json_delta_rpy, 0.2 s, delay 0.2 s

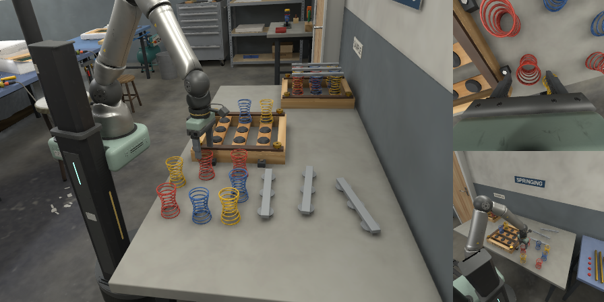R -1 -413 107, 0 0 -100, -100 0 0, 73. Base. Camera -841 -911 628, 79 39 -48, 41 -91 -6

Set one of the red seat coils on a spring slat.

{"arm": {"position": {"x": -0.1, "y": -0.1, "z": -4.3}}}
